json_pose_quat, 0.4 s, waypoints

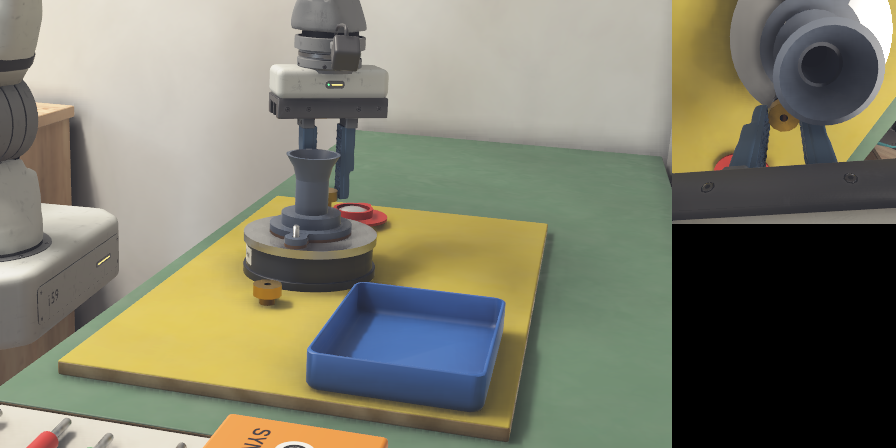R 517 -139 86, 1 0 -100, -91 -42 -1, 24. Camera 694 -1129 325, -16 95 -27, 98 18 4
{"arm": {"position": [0.517, -0.139, 0.086], "rotation": [0.001, -0.844, 0.537, -0.004], "gripper": 0.024}}

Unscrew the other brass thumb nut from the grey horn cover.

{"arm": {"position": [0.518, -0.140, 0.085], "rotation": [0.001, -0.869, 0.496, -0.003], "gripper": 0.039}}
